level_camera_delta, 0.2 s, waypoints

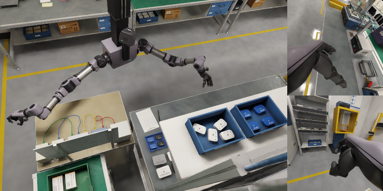R -847 1370 530, -40 80 -44, -91 -29 30, 14, tips 15 26 108, 23 67 109, 5 44 74, -11 40 66, -27 37 59. L 697 1316 932, 11 61 -79, -83 -38 -41, 96, tips 15 12 123, 26 -106 124, 5 -106 125, -16 -106 122, -40 -102 103. Base. Camera 1561, 8 85 52, 100 -9 0

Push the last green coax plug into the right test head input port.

done
